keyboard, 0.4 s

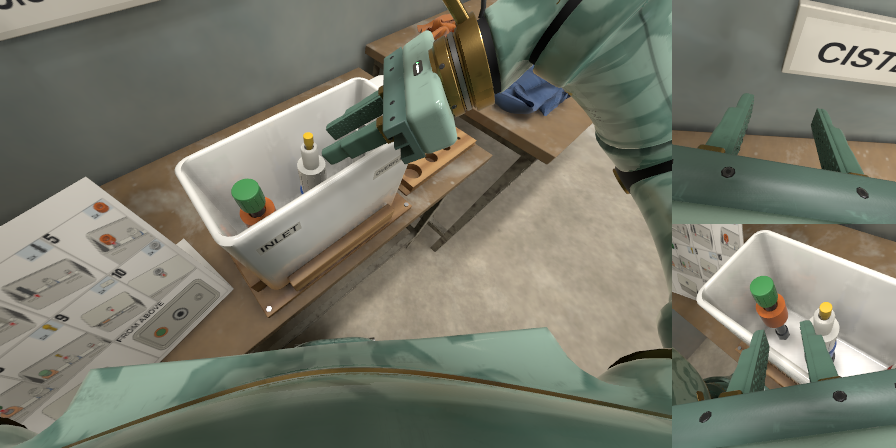R 1 190 214, -78 62 9, 11 -1 99, 31. L -530 133 373, -43 57 70, 85 0 52, 56. Base. Camera 503, 0 88 47, 100 0 0

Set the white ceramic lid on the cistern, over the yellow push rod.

B 9 -26 7.5
